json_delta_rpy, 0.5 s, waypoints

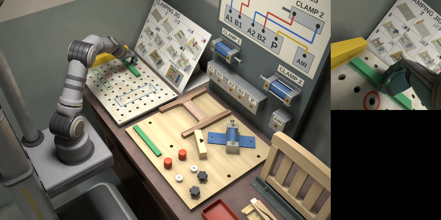R 508 335 51, 1 17 -99, 100 -2 1, 16, tips 13 24 104, 17 53 105, 3 54 105. Base. Camera -107 -867 1078, 40 57 -71, 82 -57 0

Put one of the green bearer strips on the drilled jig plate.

{"arm": {"position": {"x": 0.0, "y": -0.5, "z": 3.1}, "rotation": {"roll": 0.0, "pitch": -0.1, "yaw": -0.1}, "grip": 0.24, "thumb": {"thumb_x": 0.0, "thumb_y": -1.0, "thumb_z": 0.0}, "index": {"index_x": 0.1, "index_y": 1.2, "index_z": 0.1}, "middle": {"middle_x": -0.1, "middle_y": 2.5, "middle_z": 0.4}}, "base": {"forward": -0.1, "left": -0.1, "turn_left": 0.0}}
